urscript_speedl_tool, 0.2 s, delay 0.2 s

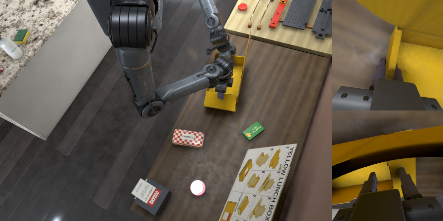R 84 1112 650, 0 100 0, -29 0 -96, 50. L 168 1192 879, 39 92 -10, -28 1 -96, 13. Base. Camera 2015, -15 88 45, 99 17 0

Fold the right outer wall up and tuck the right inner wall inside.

speedl(in_tool([-0.002, 0.021, -0.182, 0.03, 0.01, 0.00]), a=5) # right
rq_move(96) # right
speedl(in_tool([0.000, 0.000, 0.000, 0.00, 0.00, 0.00]), a=5) # left
rq_move(229) # left
set_base([0.000, 0.000, 0.00])
